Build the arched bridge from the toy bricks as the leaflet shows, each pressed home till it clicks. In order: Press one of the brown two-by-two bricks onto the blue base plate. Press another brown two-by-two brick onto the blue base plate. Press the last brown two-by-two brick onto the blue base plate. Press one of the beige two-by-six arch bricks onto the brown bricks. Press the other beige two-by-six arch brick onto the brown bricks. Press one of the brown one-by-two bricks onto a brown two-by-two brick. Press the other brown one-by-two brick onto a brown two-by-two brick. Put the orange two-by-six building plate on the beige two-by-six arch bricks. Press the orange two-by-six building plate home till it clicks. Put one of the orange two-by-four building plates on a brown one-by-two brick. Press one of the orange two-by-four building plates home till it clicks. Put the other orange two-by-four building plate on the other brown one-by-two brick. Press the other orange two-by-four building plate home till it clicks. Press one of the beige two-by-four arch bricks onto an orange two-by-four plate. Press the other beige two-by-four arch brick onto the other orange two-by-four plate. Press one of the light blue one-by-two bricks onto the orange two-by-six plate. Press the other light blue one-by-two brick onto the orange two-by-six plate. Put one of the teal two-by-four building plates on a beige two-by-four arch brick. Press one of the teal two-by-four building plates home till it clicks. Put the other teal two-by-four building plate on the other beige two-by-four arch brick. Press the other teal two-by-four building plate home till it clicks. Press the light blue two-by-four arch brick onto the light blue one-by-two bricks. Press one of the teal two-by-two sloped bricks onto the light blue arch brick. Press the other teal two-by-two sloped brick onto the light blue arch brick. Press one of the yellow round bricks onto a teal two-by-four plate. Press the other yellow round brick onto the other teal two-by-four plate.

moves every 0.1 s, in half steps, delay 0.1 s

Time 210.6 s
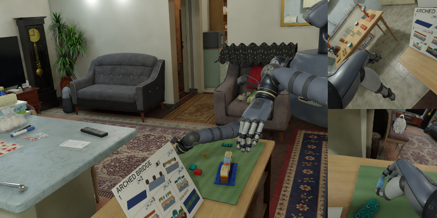C516 R491679600467591475430495571014t515526624i515566625m507544565r491541558l479540553e602638628 L562597479500600500571500571096t515512623i521394624m504394625r487393622l472396602e632560434

R628464509500474500500e578498574
R629468503500474498500e574490569
R629472497500474498500r500502499l500501499e571484563
R627480495500474500500e572478557
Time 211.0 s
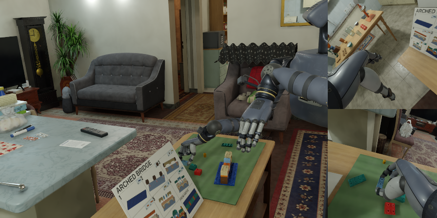C516 R518671601472591470418494557015t515526624i515566625m507545563r490542556l479541551e623638647 L562597479500600500571500571096t515512623i521394624m504394625r487393622l472396602e632560434

R628486493498476500500e570470553
R622494492498476498500
R614504493500478498500
R597514496500482500500
